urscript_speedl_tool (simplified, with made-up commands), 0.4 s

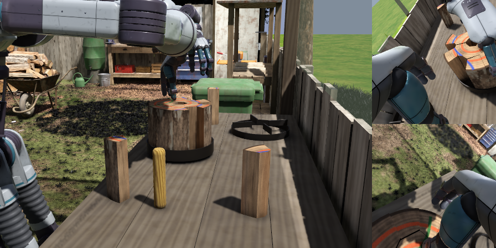R -68 276 1511, 1 100 -1, -28 1 96, 76, tips 17 10 152, 31 106 154, 6 108 155. L 51 199 1652, 1 100 0, -46 0 89, 85, tips 21 -5 153, 30 -111 155, 5 -111 154. Base. Camera 1344, 0 26 97, 100 1 0

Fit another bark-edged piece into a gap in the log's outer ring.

right: speedl(in_tool([0.001, 0.000, 0.000, 0.00, 0.00, 0.00]), a=5)
right: rq_move(126)
right: set_thumb([0.003, 0.016, 0.000])
right: set_index([-0.002, -0.009, -0.001])
right: set_middle([0.000, -0.002, 0.000])
left: speedl(in_tool([0.000, 0.000, 0.000, 0.00, 0.00, 0.00]), a=5)
left: rq_move(71)
left: set_thumb([0.000, 0.000, 0.000])
left: set_index([0.000, 0.000, 0.000])
left: set_middle([0.000, 0.000, 0.000])
set_base([0.000, 0.000, 0.000])
